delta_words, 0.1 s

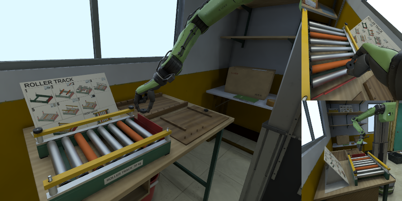R -21 274 639, -2 100 0, -100 -2 9, 13, tips 15 28 124, 15 68 125, 7 45 65, -10 43 57. Base. Camera 445, 1 34 94, 100 -4 0

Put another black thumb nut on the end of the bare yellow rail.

R right 0 tipaway 0 close 13t500505499i500495499m500500500r500500500 B561502544
